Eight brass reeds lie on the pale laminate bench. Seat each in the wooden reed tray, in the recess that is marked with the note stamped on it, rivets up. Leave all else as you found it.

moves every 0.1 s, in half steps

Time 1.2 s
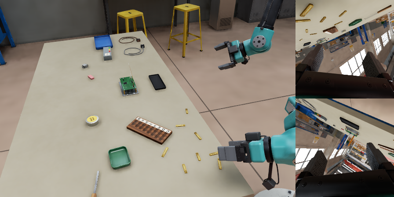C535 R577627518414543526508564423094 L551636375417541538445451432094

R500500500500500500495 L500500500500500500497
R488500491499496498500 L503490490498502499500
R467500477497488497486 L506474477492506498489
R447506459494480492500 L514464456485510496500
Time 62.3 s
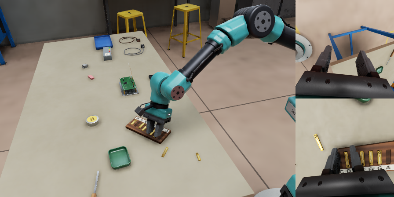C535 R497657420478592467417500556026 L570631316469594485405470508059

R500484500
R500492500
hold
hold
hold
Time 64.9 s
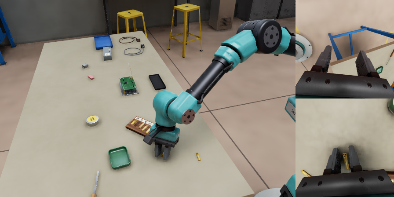C535 R504665397487595472409500542022 L570631316469594485405470508059

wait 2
R501500498
hold
R500498500
R500498500498500499478
hold
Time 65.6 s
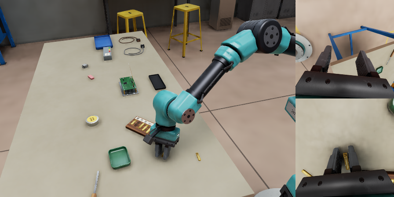C535 R504664397487595472409500542015 L570631316469594485405470508059

R500500500500500500500
hold
hold
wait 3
R500488500
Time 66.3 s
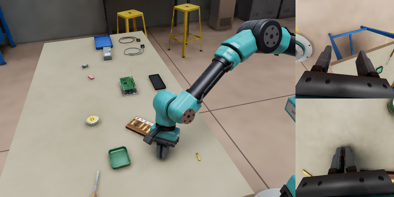C535 R504664397487595472409500542008 L570631316469594485405470508059

R500478500
R500472500
R500474500
hold
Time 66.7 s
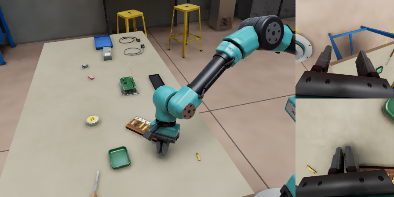C535 R504659397487595472409500542008 L570631316469594485405470508059

R500496500
hold
hold
R496488515500504500500
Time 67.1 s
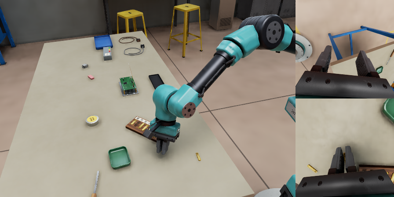C535 R504658398487595472409500542008 L570631316469594485405470508059

R493478535500510500500
R490484561500514500500
R488500575500518500500
R489512572500518500500
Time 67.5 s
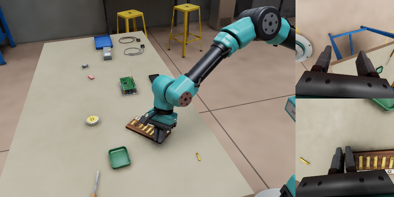C535 R502656411484595473415500552008 L570631316469594485405470508059

R491520549500514500500
R494520529
R499514512502502501500
R499506502
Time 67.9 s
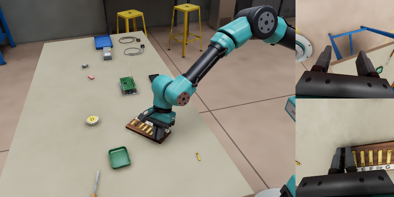C535 R501660417483595475417500556008 L570631316469594485405470508059

hold
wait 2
R500502500
R502506501
R502506501
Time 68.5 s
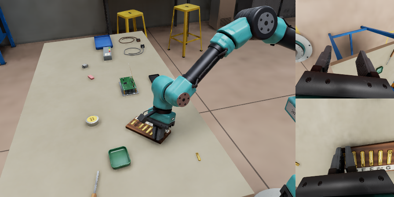C535 R501660417483595475417500556008 L570631316469594485405470508059

R500504500
R500504500
hold
hold
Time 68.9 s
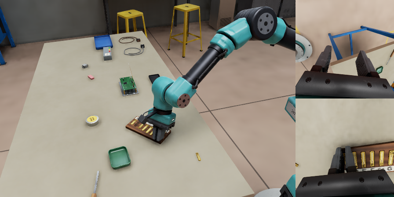C535 R501661417483595475417500556008 L570631316469594485405470508059

hold
R500500500500500500510
R500500500500500500504
R500492500500500500514
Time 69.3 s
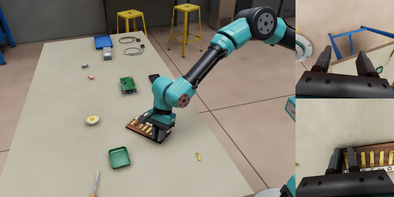C535 R501661417483595475417500556012 L570631316469594485405470508059

R500480500
R500474500
R501480498
R499488498
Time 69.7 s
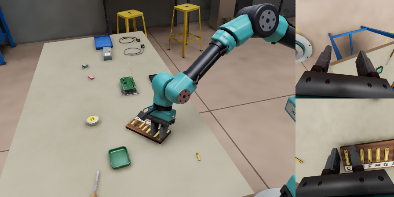C535 R501657416483595475417500556026 L570631316469594485405470508059

R498494499
hold
hold
R513488491500492500500
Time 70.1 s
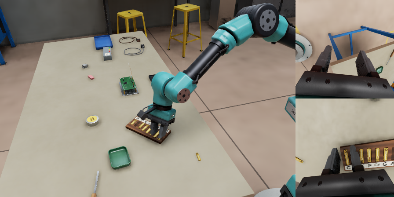C535 R501656416483595475417500556026 L570631316469594485405470508059

R530478479500484500500
R546478467500474500500
R557490459501466498500
R562496455499462498500
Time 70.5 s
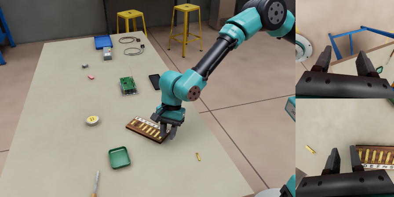C535 R512652409489595472407500537026 L570631316469594485405470508059

R564502453498460499500
R564504455498460499500
R564506455500462500500
R564512455498464499500
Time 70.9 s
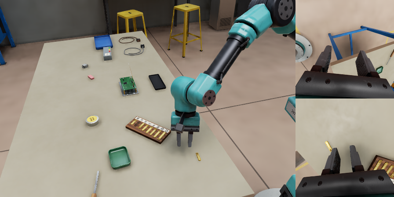C535 R526654399497595469400500508026 L570631316469594485405470508059

R564516455498464499500
R554520463498468499500
R541522470498476499500
R525522484498486499500
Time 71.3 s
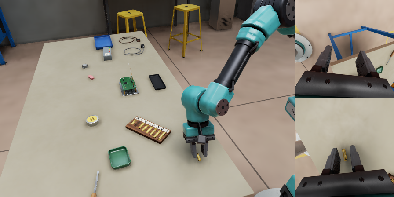C535 R537658391504595468401500487026 L570631316469594485405470508059

R510514492498494499500
R503506497500498500500
R501502498
hold
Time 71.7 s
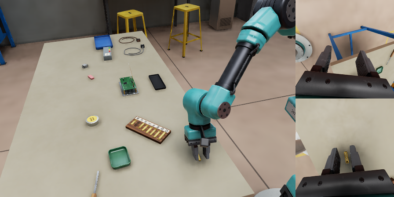C535 R537660391505595468401500485026 L570631316469594485405470508059

hold
R500510500500500500496
R502522501
R502524501
